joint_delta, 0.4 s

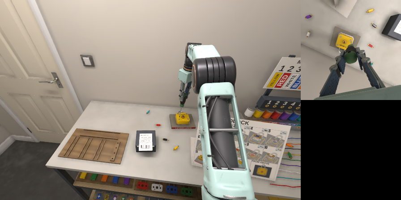R joints -7 51 -10 54 9 75 134, 678 28 266, 0 1 -100, -70 72 0, 31. Torso joints 447. Base. Camera 4 146 774, 77 10 -63, 13 -99 0

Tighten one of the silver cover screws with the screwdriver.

R543495593501427496027469 B500500500
